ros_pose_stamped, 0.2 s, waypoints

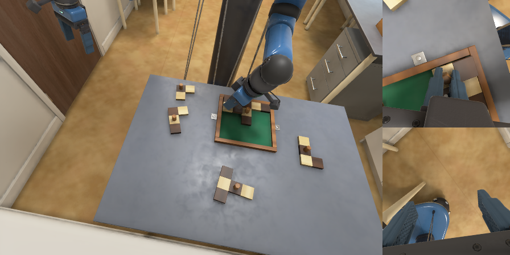R 471 -350 132, 14 -4 -99, -5 -100 4, 94. L 330 196 48, -4 -37 -93, -99 11 0, 14. Base. Camera 780 282 580, -46 -23 -86, -54 84 6
right_pose: {position: {x: 0.4710, y: -0.3500, z: 0.1315}, orientation: {x: 0.997, y: -0.026, z: 0.071, w: 0.020}}
right_gripper: {position: 0.0940}
left_pose: {position: {x: 0.3301, y: 0.1960, z: 0.0479}, orientation: {x: 0.653, y: -0.733, z: 0.126, w: 0.143}}
left_gripper: {position: 0.0136}
base: {forward: 0.0000, left: 0.0000, turn_left: 0.000}

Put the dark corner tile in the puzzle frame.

right_pose: {position: {x: 0.4712, y: -0.3500, z: 0.1314}, orientation: {x: 0.997, y: -0.026, z: 0.071, w: 0.020}}
left_pose: {position: {x: 0.3305, y: 0.1953, z: 0.0441}, orientation: {x: 0.653, y: -0.733, z: 0.127, w: 0.142}}
left_gripper: {position: 0.0000}
base: {forward: -0.0001, left: -0.0001, turn_left: -0.001}
